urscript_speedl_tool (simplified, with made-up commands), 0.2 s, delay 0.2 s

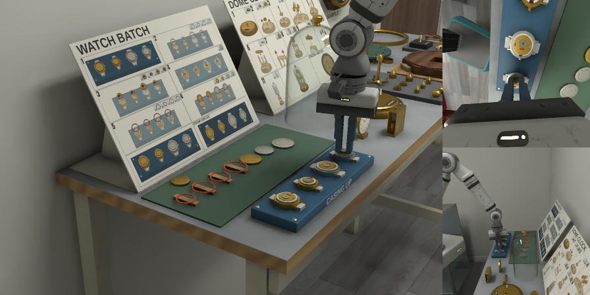R 242 516 1141, 1 100 0, -93 1 36, 10. Camera 565, 0 41 91, 100 1 0

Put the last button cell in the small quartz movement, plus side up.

speedl(in_tool([0.000, 0.000, 0.000, 0.00, 0.00, 0.00]), a=5)
rq_move(197)
